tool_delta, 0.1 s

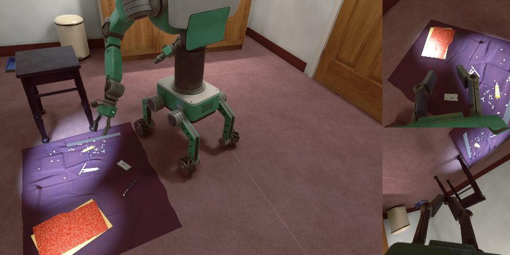R -198 738 1589, -79 58 -19, -23 -57 -79, 13. L -398 807 935, -28 75 -60, -90 0 43, 45. Base. Camera 1125, 3 63 78, 100 -5 0

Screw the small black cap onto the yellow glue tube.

R500500500500500500498 L500500500500500500500 B534506441
